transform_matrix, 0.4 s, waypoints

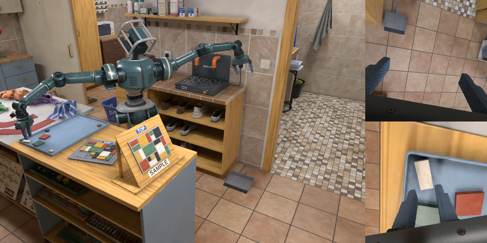R 160 -787 908, 0 0 -100, -81 59 0, 28. L 417 693 1183, 13 34 -93, 85 45 28, 110. Base. Camera 1971 -665 1756, -79 43 -44, 48 88 0
right matrix: -0.592 -0.806 0.004 0.160 -0.806 0.592 0.002 -0.787 -0.004 -0.002 -1.000 0.908; gripper: 0.028
left matrix: -0.517 0.846 0.130 0.417 0.825 0.451 0.342 0.693 0.231 0.283 -0.931 1.183; gripper: 0.110
base: 0.000 0.000 0.000

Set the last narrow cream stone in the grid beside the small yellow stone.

right matrix: -0.629 -0.777 -0.002 0.154 -0.777 0.629 0.002 -0.793 0.000 0.003 -1.000 0.906
left matrix: -0.517 0.846 0.129 0.417 0.824 0.451 0.342 0.693 0.231 0.283 -0.931 1.184
